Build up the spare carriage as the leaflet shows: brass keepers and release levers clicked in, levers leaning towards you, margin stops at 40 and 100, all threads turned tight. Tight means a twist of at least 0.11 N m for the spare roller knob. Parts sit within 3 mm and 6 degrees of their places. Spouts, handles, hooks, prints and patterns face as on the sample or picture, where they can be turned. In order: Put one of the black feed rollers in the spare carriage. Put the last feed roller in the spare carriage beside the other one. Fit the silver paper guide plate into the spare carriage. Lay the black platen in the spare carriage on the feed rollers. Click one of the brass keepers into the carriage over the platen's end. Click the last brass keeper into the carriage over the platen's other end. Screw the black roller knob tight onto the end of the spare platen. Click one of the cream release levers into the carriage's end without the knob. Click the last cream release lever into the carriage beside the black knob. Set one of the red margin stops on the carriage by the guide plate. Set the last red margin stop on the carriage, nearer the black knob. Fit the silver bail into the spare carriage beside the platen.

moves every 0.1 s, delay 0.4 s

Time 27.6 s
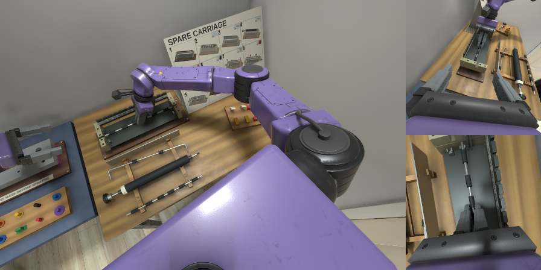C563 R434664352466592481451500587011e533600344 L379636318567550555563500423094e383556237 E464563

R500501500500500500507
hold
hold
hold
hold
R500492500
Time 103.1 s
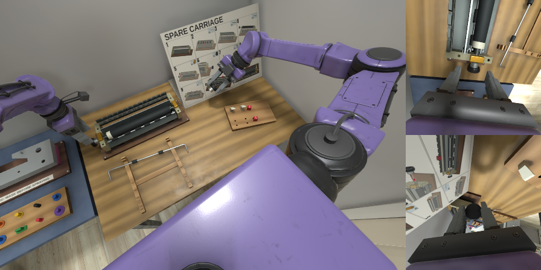C563 R508647380436574480565538434035e595578332 L395651327513599492548486413056e420551269 E464563

R464521491496502515500
R471516491498502509500 L500500500
R479510492
R485504492
R492501495500500500500
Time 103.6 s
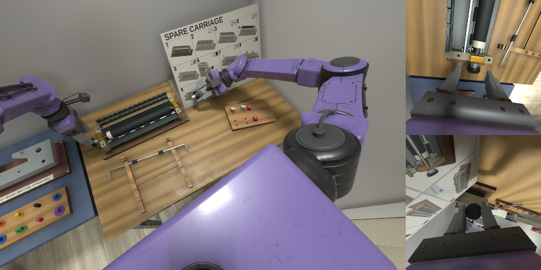C563 R489656378415546476547548426035e585589337 L394651327512599492548487413056e420551269 E464563

R496500497
hold
hold
hold
hold
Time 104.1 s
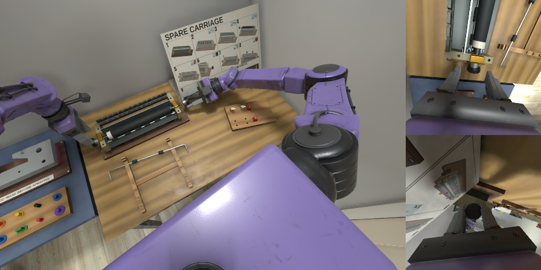C563 R480661375411539477542550424035e581595338 L394652327512599492548487413056e420551270 E464563

hold
R498500498 L500505499
R496500497 L501511498500500500490
R493500495 L501519497
R492500495 L501522497500500500494
R492500495 L501520497
R493500496 L501516498
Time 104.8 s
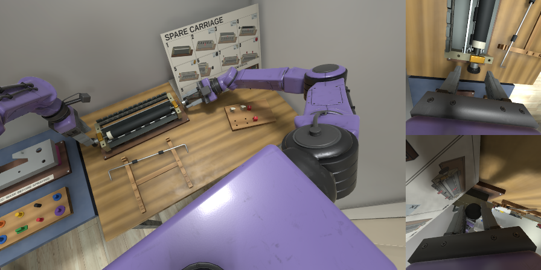C563 R480661374411539476542550424035e580595338 L394652327512599492548487413053e420551270 E464563

R495500497 L501509499
hold
hold
hold
hold
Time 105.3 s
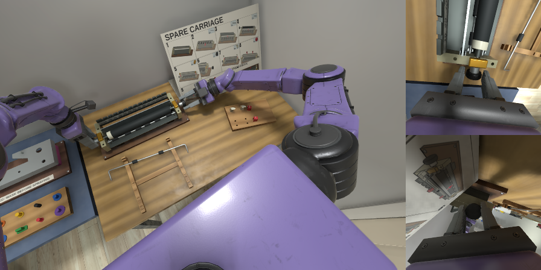C563 R477661372411539476542550424035e580595338 L395660326513599491548486414040e420555271 E464563

L498500502
L497504503
L498524501
L500543497500500500500
L502542495
L502522495
L499486499
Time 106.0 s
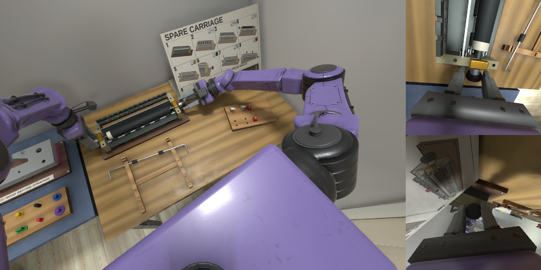C563 R477661372411539477542550424035e579595338 L395661326513599491548486413041e419557271 E464563

L497460503
L496460506
R499500499 L497479506
L499516502
L501541498
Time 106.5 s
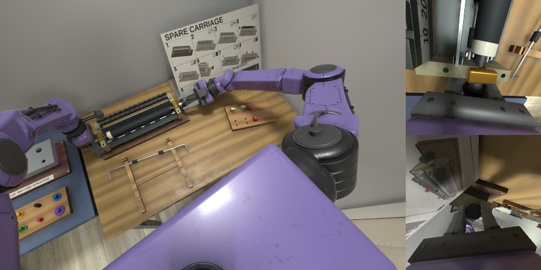C563 R477661372411539477542550424035e580595338 L396671325513599491548486414040e419563272 E464563

L502541495
L502522495
L500486499
L498460503
R499500499 L496460506
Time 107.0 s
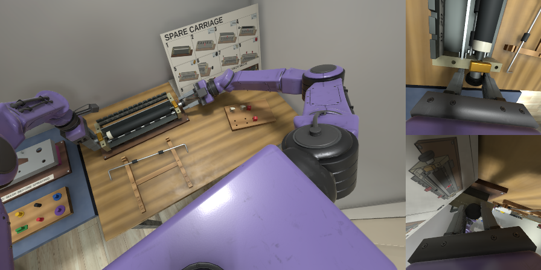C563 R476661373411539477542550424035e579595339 L395666326513599491548486414041e418562272 E464563

L496480506
L499517502
L501542498
L502542495
L502522495
